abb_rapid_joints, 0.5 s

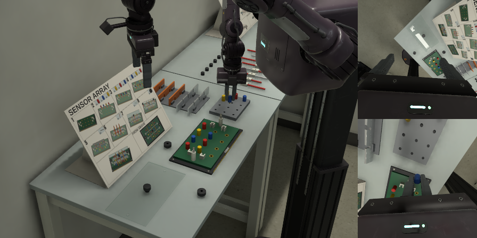R joints 12 108 -98 134 -5 -27 19, 82 -374 967, 0 0 -100, -95 32 0, 14. L joints 131 0 -117 74 -78 46 159, 512 -12 1336, 0 0 -100, 0 -100 0, 110. Torso joints 935. Base. Camera 764 1111 1967, -25 -79 -56, -95 30 0
T_ROB_R: MoveAbsJ [12.3,107.7,-97.9,134.5,-5.3,-27.2,19.0], vmax, fine, tool0;
T_ROB_R: g_MoveTo 14.5;
T_ROB_L: MoveAbsJ [130.9,0.4,-117.0,73.9,-77.9,46.3,158.5], vmax, fine, tool0;
T_ROB_L: g_MoveTo 110.0;
Set_torso [934.6];
Set_base [0.0,0.0,0.0];

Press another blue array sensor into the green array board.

T_ROB_R: MoveAbsJ [21.4,89.8,-85.9,132.5,-32.8,-37.8,64.2], vmax, fine, tool0;
T_ROB_R: g_MoveTo 0.5;
T_ROB_L: MoveAbsJ [130.9,0.4,-116.9,74.0,-77.9,46.2,158.6], vmax, fine, tool0;
